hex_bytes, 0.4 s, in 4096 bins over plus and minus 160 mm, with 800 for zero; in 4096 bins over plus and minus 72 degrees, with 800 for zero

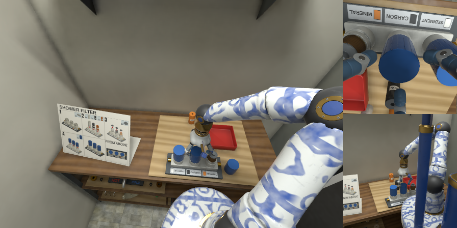R 122 646 366, -1 100 0, -87 -1 49, 68, tips 0 -42 147, 37 21 147, -36 21 146. Base. Head 5 47. Camera 820, 0 73 68, 100 0 0

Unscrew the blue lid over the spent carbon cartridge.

7FD7FC7FD8007FAD9B84D800800800800800800800800800800800800800800
